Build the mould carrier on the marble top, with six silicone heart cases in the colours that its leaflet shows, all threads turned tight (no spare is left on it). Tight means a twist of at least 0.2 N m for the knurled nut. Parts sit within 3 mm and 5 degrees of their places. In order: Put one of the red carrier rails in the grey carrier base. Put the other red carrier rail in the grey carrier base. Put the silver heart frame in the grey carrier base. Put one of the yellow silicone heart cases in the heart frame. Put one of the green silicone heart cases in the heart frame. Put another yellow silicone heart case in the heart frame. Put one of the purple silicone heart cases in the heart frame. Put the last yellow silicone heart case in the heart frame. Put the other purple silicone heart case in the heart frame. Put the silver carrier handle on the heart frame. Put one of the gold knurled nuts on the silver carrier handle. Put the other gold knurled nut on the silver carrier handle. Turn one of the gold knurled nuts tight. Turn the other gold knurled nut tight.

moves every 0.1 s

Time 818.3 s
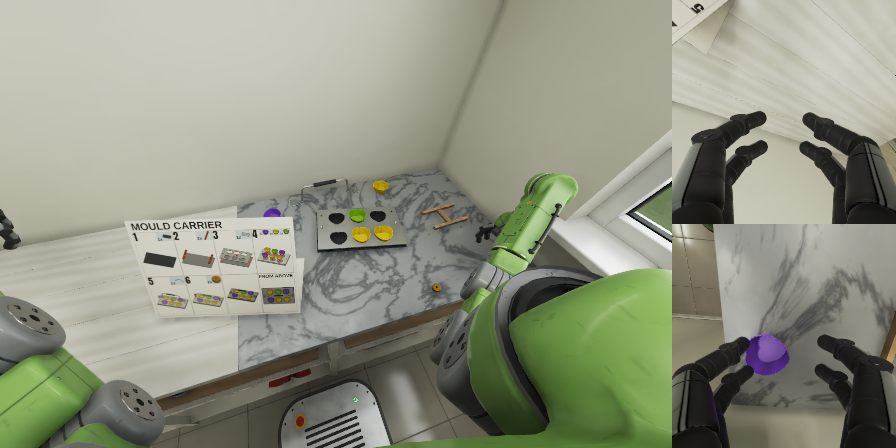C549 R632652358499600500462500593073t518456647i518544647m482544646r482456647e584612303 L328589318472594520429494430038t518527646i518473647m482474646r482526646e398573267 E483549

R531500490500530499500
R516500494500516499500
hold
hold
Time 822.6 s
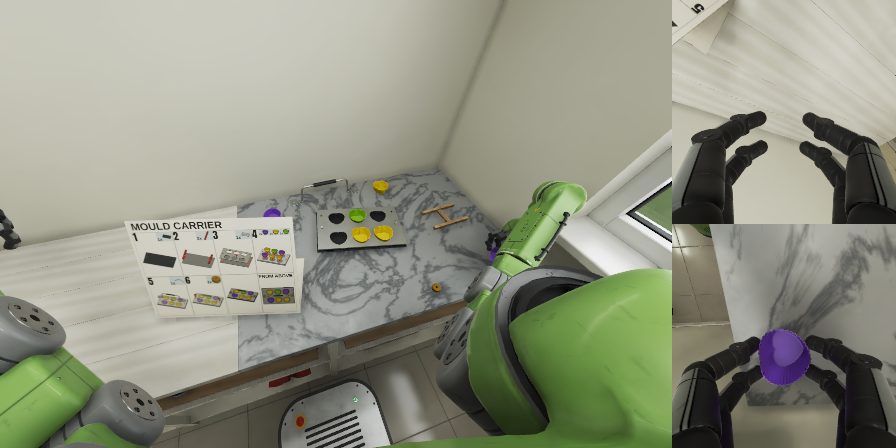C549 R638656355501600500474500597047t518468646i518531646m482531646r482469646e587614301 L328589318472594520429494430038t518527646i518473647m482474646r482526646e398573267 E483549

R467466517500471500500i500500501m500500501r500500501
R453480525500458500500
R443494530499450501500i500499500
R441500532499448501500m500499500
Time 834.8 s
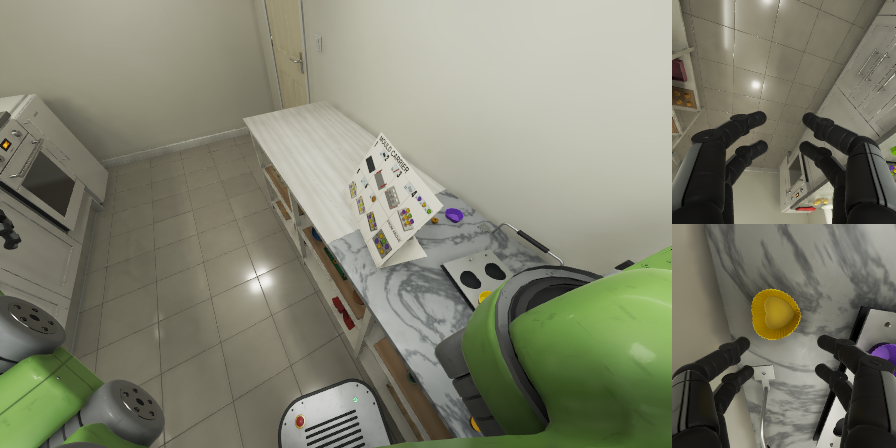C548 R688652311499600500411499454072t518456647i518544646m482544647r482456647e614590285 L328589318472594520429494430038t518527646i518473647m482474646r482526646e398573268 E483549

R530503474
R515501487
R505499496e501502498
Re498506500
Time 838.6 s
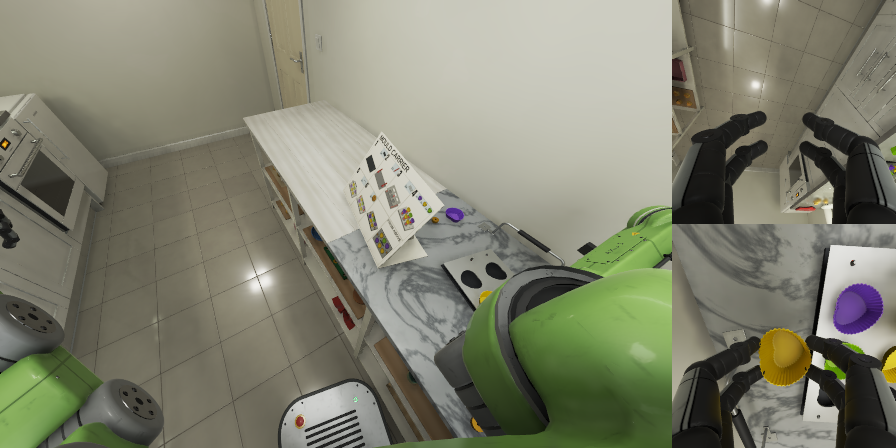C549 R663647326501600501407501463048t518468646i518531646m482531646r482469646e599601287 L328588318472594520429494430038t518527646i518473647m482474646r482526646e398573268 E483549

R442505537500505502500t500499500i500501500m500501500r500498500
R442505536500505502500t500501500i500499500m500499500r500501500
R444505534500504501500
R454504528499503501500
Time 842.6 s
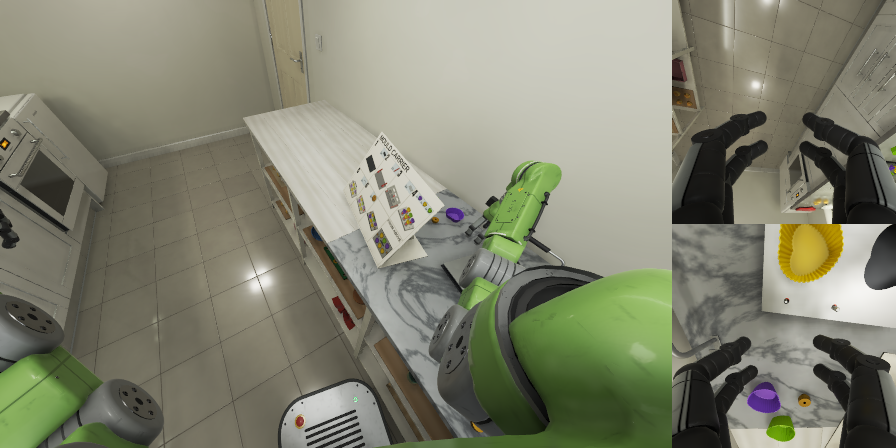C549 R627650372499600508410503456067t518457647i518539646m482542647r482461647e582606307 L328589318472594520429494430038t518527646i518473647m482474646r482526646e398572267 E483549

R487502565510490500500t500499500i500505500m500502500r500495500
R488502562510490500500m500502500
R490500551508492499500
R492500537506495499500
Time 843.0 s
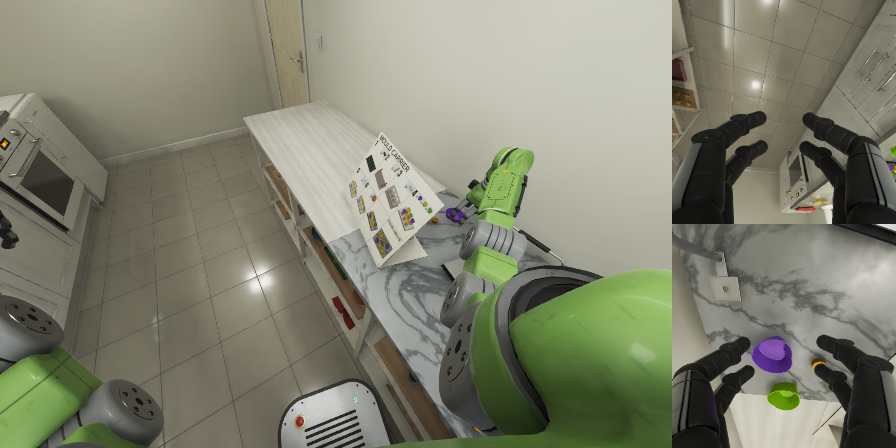C549 R622651399497598518417508444072t518456647i518544646m482544647r482456647e584598321 L328588318472594520429494430038t518527646i518473647m482474646r482526646e398572267 E483549

R496500519505497499500t500499500
R499500506503499500500
hold
hold
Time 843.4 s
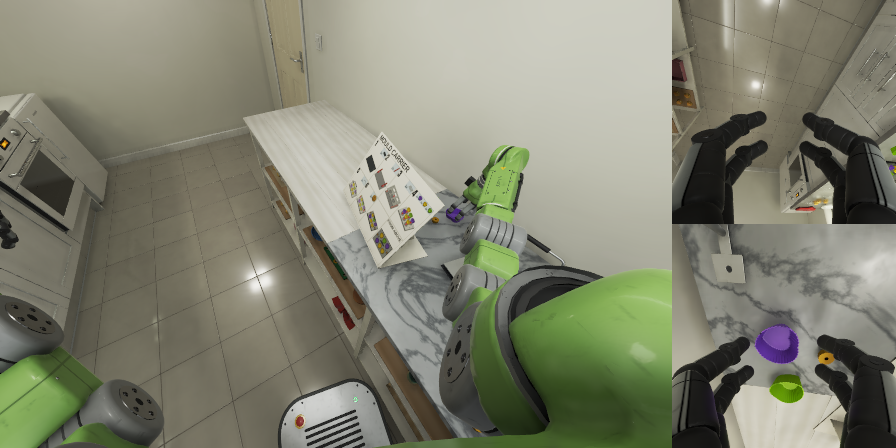C549 R621651403497598521418509443073t518456647i518544646m482544647r482456647e584595323 L329588318472594520429494430038t518527646i518473647m482474646r482526646e398572267 E483549

hold
hold
R500508504500501499500
R501515510
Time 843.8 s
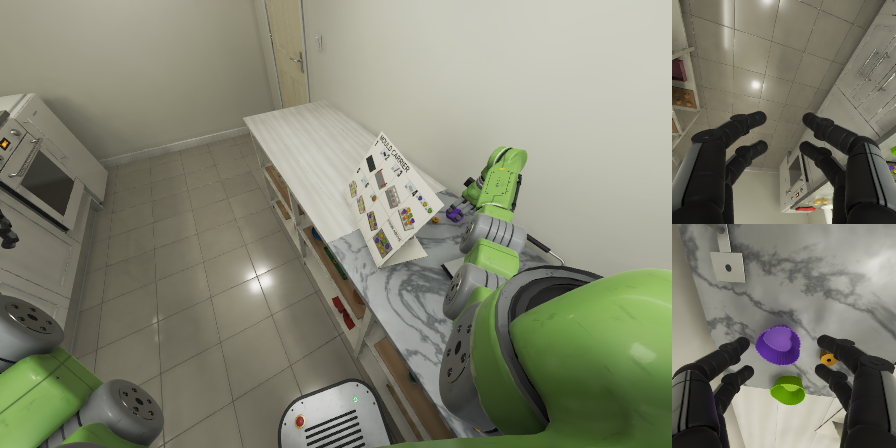C549 R622654404498598521418510444073t518456647i518544646m482544647r482456647e584595324 L329588318472594520429494430038t518527646i518473647m482474646r482526646e398572267 E483549

R501518510500501499500
R501517507e501486507
R500518504
R500514503
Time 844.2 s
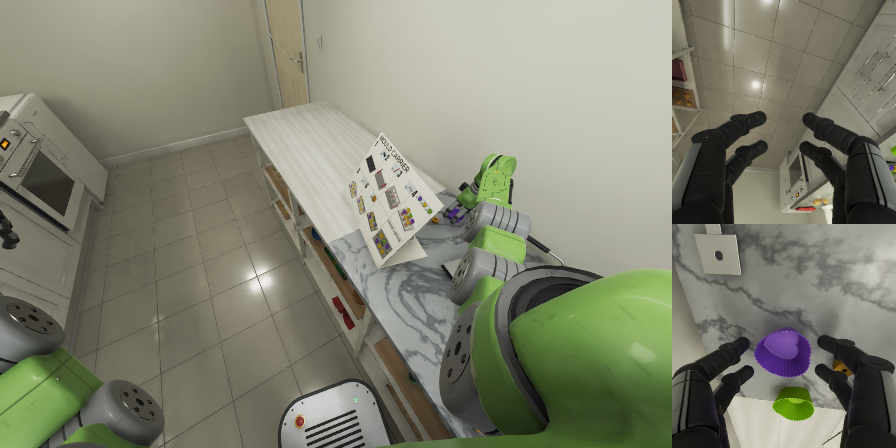C549 R622661407498598520418510444073t518455647i518544646m482544647r482456647e585590327 L329589318472594520429494430038t518527646i518473647m482474646r482526646e398573267 E483549

R499509501
hold
hold
hold
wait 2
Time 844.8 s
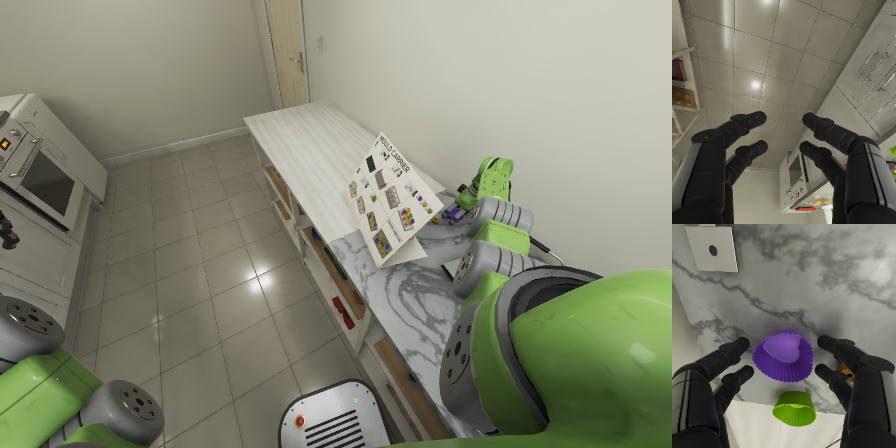C549 R622663408498598521418510444073t518455647i518544646m482544647r482456647e585588328 L329589318472594520429494430038t518527646i518473647m482474646r482526646e398573267 E483549

hold
R499498497
hold
hold
hold
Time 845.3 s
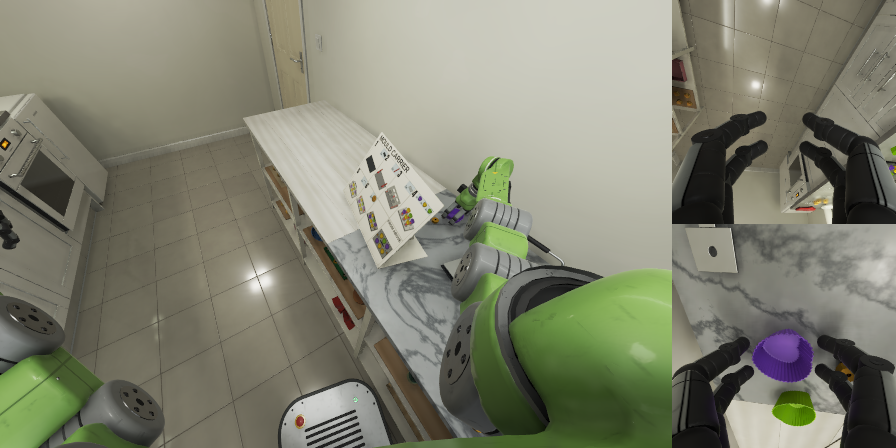C549 R622663407498598521418510444073t518455647i518544646m482544647r482456647e585589328 L329589318472594520429494430038t518527646i518473647m482474646r482526646e398573267 E483549

hold
Rt500505500i500494500m500495500r500506500
Rt500511500i500489500m500489500r500511500
Rt500503500i500496500m500496500r500504500
Rt500501500i500499500m500499500r500501500
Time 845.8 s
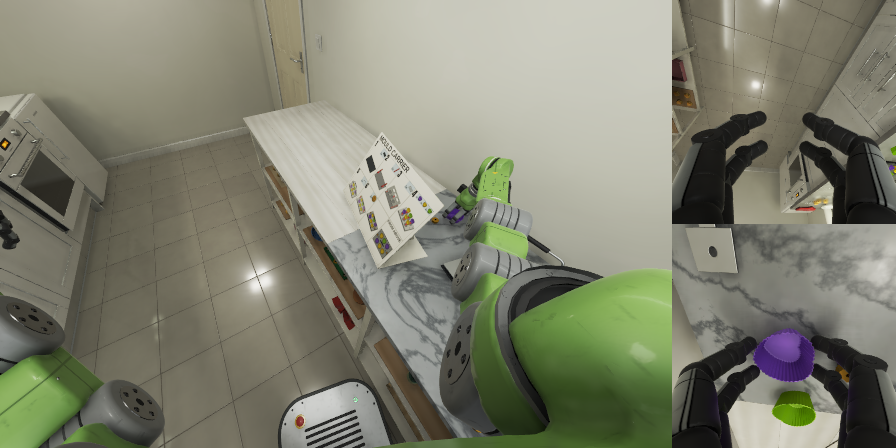C549 R622663407498598521418510444059t518462647i518537647m482537647r482463647e585589328 L329589318472594520429494430038t518527646i518473647m482474646r482526646e398573267 E483549

Rt500504500i500497500m500496500r500503500
Rt500504500i500495500r500505500
Rt500502500i500498500m500498500r500502500
Rt500502500i500498500m500498500r500502500
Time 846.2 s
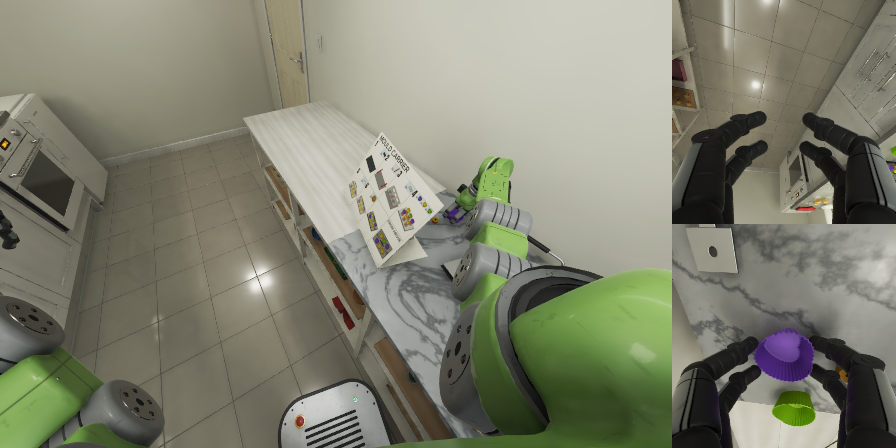C549 R622663407498598521418510444054t518465647i518534647m482535647r482465647e585589328 L329589318472594520429494430038t518527646i518473647m482474646r482526646e398573267 E483549

Rt500503499i500498499m500497499r500503499
Ri500497499m500496499r500504499
Rt500503500i500497500m500496500
Rt500502500r500503500
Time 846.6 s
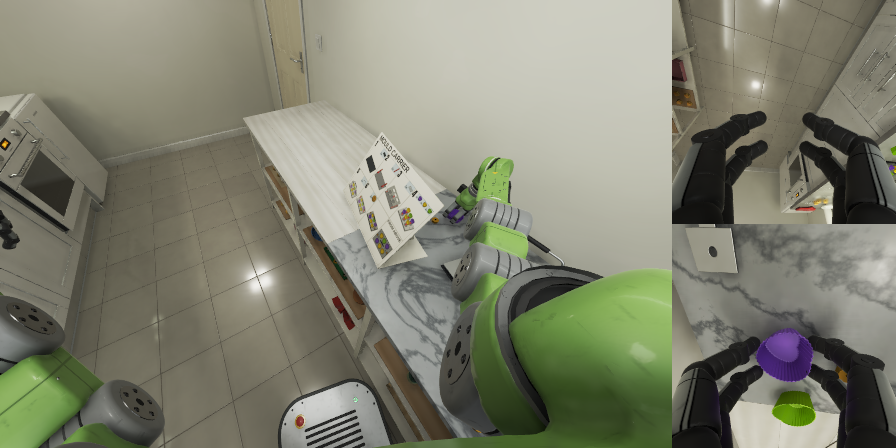C549 R622663407498598521418510444049t518468646i518532646m482533646r482467646e585589328 L329589318472594520429494430038t518527646i518473647m482474646r482526646e398573267 E483549

Rt500502500i500498500m500497500
Rt500502500i500498500r500502500
hold
Rt500501500r500501500
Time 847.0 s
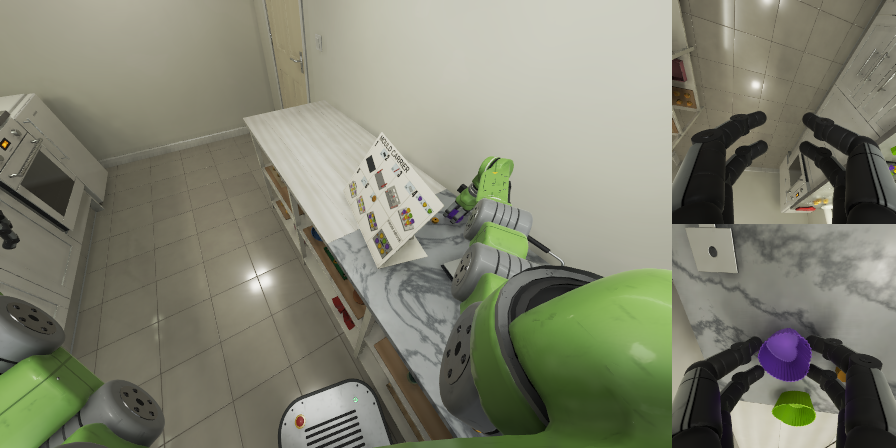C549 R622663407498598521418510444046t518469647i518531646m482531646r482469646e585589328 L329589318472594520429494430038t518527646i518473647m482474646r482526646e398573267 E483549

R500492495m500499500
R500478490500501500500i500501500
R499466481500507501500
R498458473498516503500
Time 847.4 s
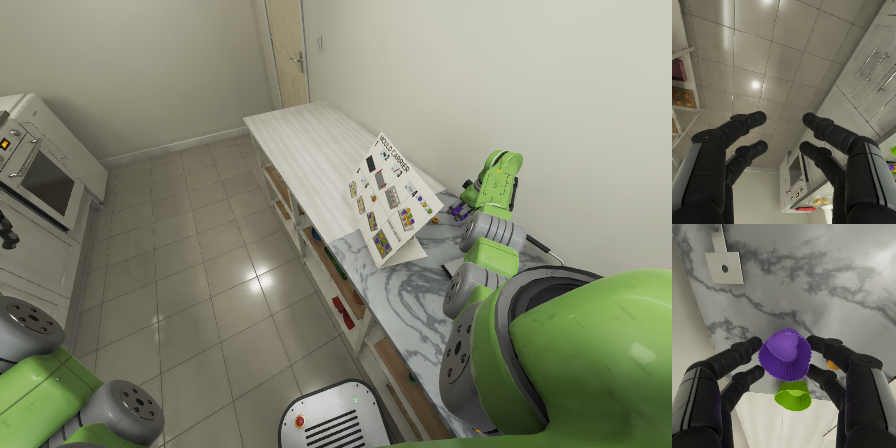C549 R622654403499598521414510449046t518469646i518532646m482531646r482469646e584595324 L328589317472594520429494430038t518527646i518473647m482474646r482526646e398573267 E483549

R496465466496529506500t500501500i500499500m500499500
R495479464494542509500
R493494462492551510500
R493500464491554509500
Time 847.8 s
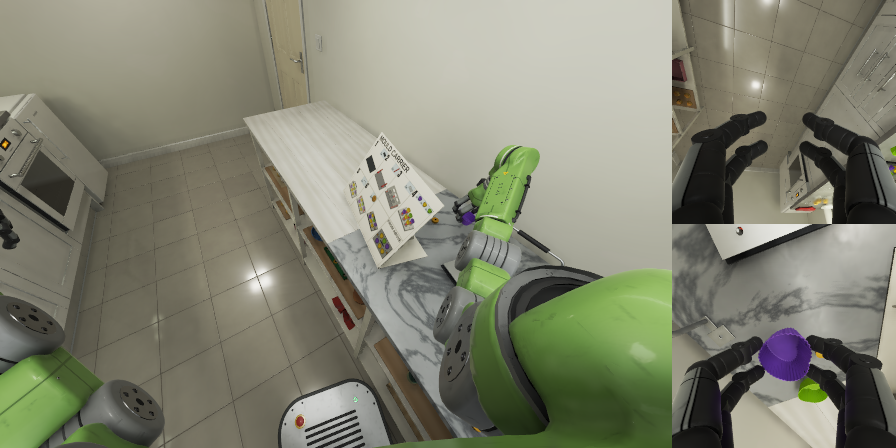C548 R620647388499599514400498507045t518470647i518531646m482531647r482469646e581601317 L329589318472594520429494430038t518527646i518473647m482474646r482526646e398573267 E483549

R493502465491554508500
R494502465492554507500
R494502464492555505500
R493503464491555504500
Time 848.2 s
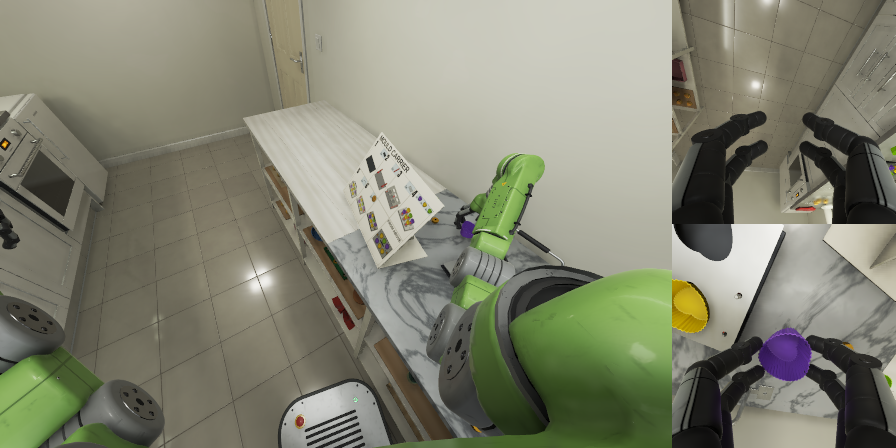C549 R617648376498600506426494567045t518470647i518531646m482531647r482469646e579608310 L328589318472594520429494430038t518527646i518473647m482474646r482526646e398573267 E483549

R493503464491554503500
R494503464491555501500
R494502465491555500500
R493503464491555499500
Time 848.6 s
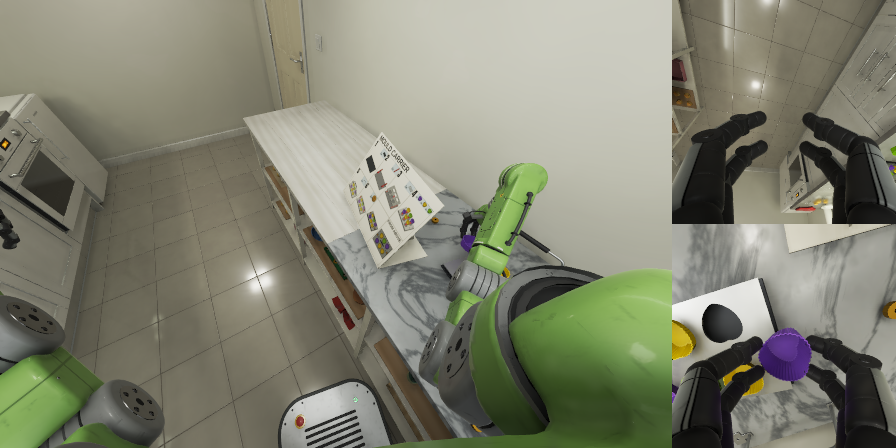C549 R614649360497600496503504600045t518470647i518531646m482531647r482469646e575611303 L328589318472594520429494430038t518527646i518473647m482474646r482526646e398573267 E483549

R493503464491554498500
R494503464491554496500
R494502464491554495500
R494503465491553494500
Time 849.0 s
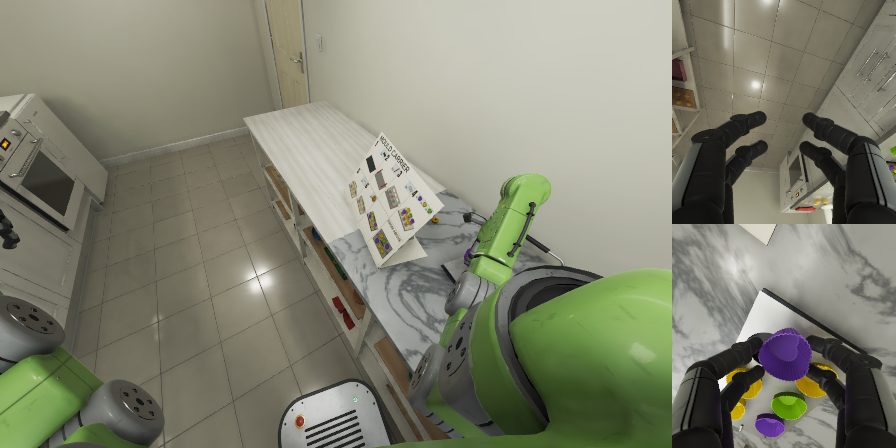C548 R612650347497599488564511576045t518470647i518531646m482531647r482469646e571607294 L329589318472594520429494430038t518527646i518473647m482474646r482526646e398573268 E483549

R495502469491547494500
R496502475493537494500
R497501484495524496500
R499501492
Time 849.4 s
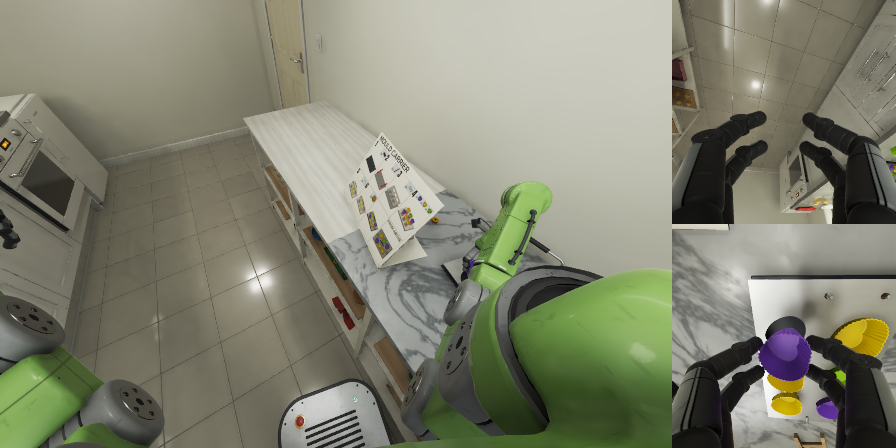C548 R610651337496598481594510531045t518470647i518531646m482531647r482469646e567604289 L328589318472594520429494430038t518527646i518473647m482474646r482526646e398573268 E483549

R501500498499503500500
R501501499
hold
hold
R500499499
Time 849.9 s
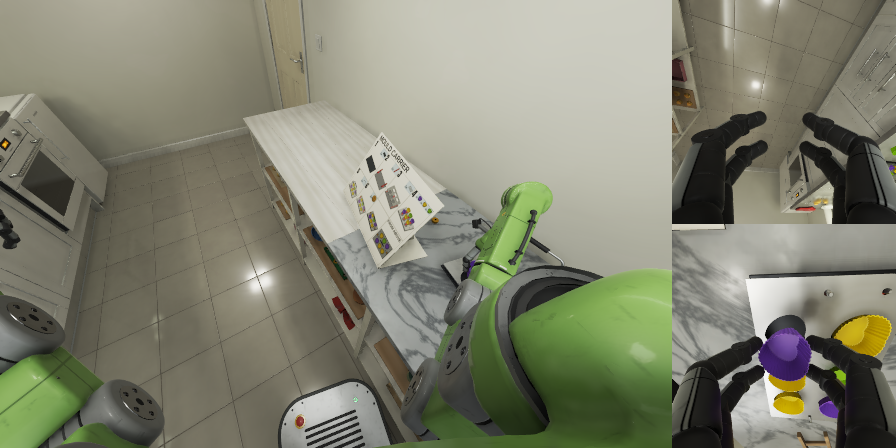C548 R610651337496598480595510529045t518470647i518531646m482531647r482469646e567604288 L328589318472594520429494430038t518527646i518473647m482474646r482526646e398573268 E483549

R500500499501500500500
R499507498505500499500
R499514496509500498500
R499516496508500498500e492523486
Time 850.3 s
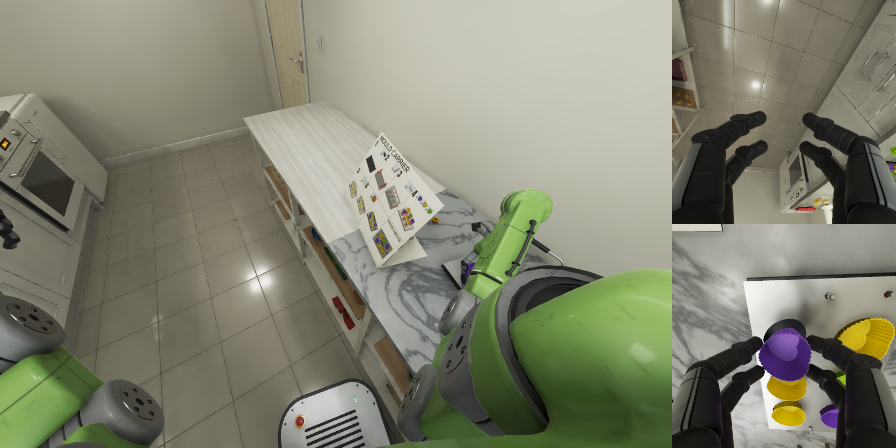C549 R610654336498599488595506529045t518470647i518531646m482531647r482469646e566610286 L328589318472594520429494430038t518527646i518473647m482474646r482526646e398573267 E483549

R499515497
R500514499
R500513500
R500508500t500496500i500503500m500503500r500497500
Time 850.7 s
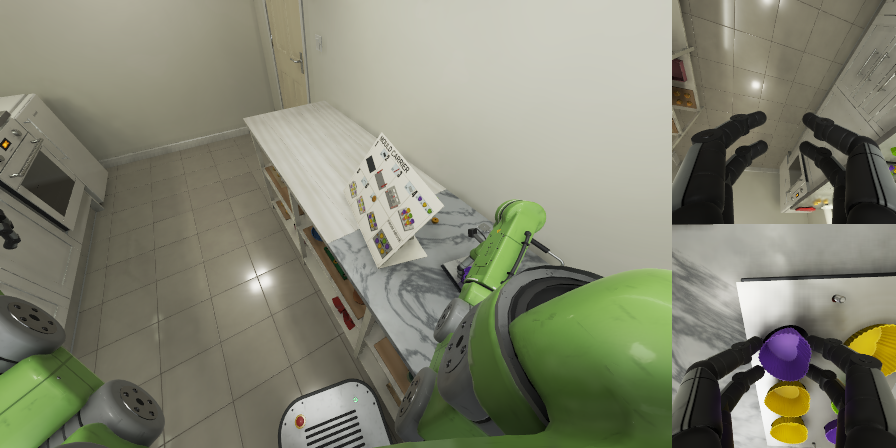C548 R609660336498599489595505529045t518470647i518531646m482531647r482469646e565615284 L328589318472594520429494430038t518527646i518473647m482474646r482526646e398573268 E483549

R500503499501500500500t500489500i500510500m500510500r500490500
Rt500485500i500514500m500514500r500486500
Ri500514500m500512500
Ri500512500r500493500
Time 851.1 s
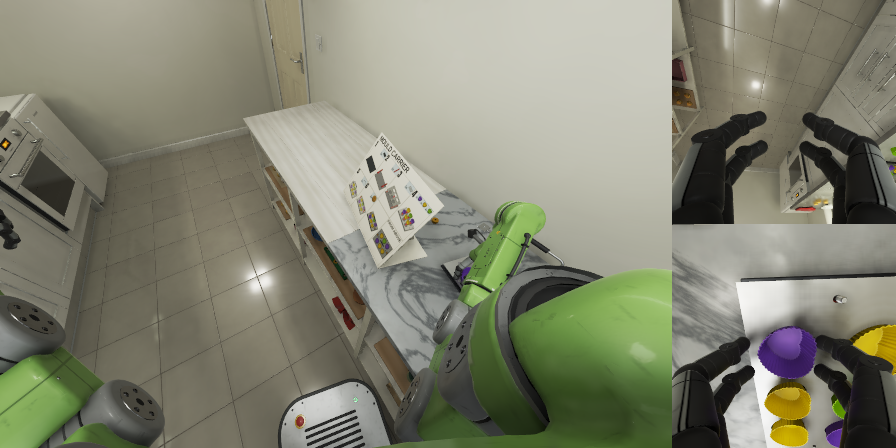C548 R609660336498600490595505529072t518455647i518543646m482544647r482456646e564616283 L329589318472594520429494430038t518527646i518473647m482474646r482526646e398573268 E483549

Ri500509500
Ri500507500
Ri500505501
hold
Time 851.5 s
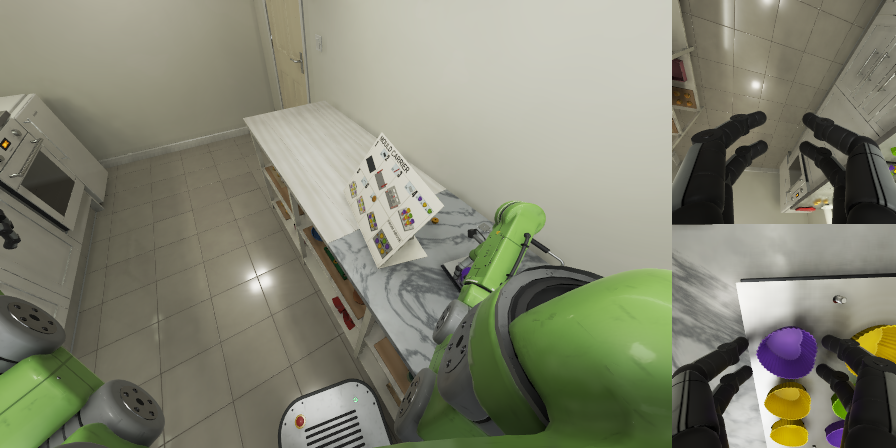C548 R609660336498600490595504529079t518454647i518549646m482545647r482454646e564616283 L329589318472594520429494430038t518527646i518473647m482474646r482526646e398573268 E483549

R501501499i500502501
Ri500501500
Ri500500501
Rt500499500i500501500m500501500r500499500
R502492501t500497500i500502500m500503500r500497500
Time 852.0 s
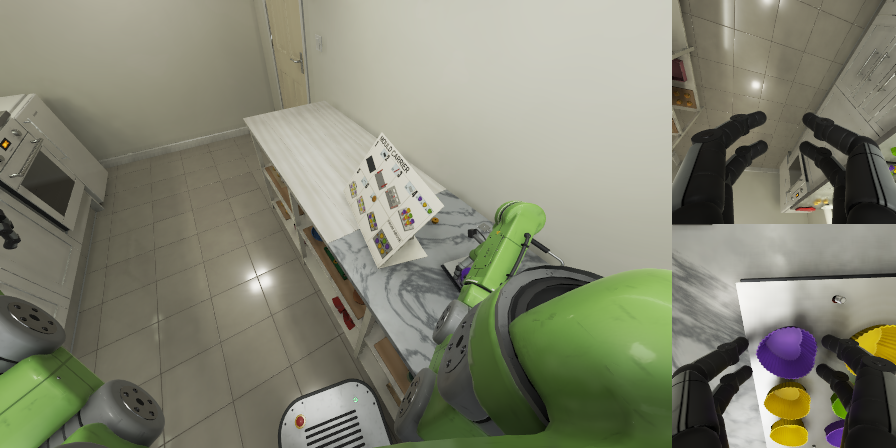C548 R609660336499600490595504529079t518454647i518549647m482546647r482454646e564616283 L329589318472594520429494430038t518527646i518473647m482474646r482526646e398573268 E483549

R502479504t500501500m500499500r500501500
R512468511501498498500t500507500i500494500m500493500r500507500
R527466517504496496500t500512500i500489500m500488500r500512500
R543472521506494493500t500512500i500488500m500488500r500512500
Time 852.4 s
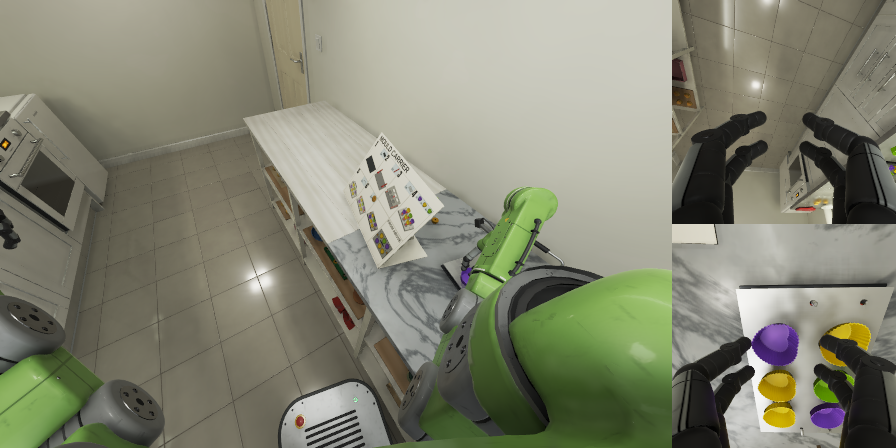C548 R612652339500600491595502531074t518457647i518547647m482543647r482457646e568609287 L328589318472594520429494430038t518527646i518473647m482474646r482526646e398573268 E483549

R554481524508493491500t500511500i500488500m500488500r500512500
R560487525509492489500t500511500i500488500m500488500r500512500
R563489525510491488500t500505500i500488500m500495500r500505500e528500516
R561489524510491488500t500505500i500495500m500495500r500505500
